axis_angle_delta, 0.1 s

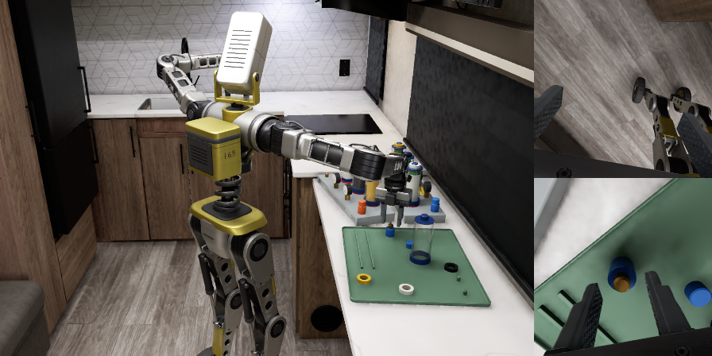R 332 -438 59, 0 0 -100, 32 -95 0, 42. L 359 395 295, 0 0 -100, 0 -100 0, 110. Base. Camera -1020 -1314 862, 62 69 -38, 74 -67 -1

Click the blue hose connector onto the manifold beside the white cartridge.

right position: 0.0 0.0 -2.7; rotation: -0.06 -0.09 -0.99 0.3; gripper: 3.9
left position: 0.0 0.0 0.0
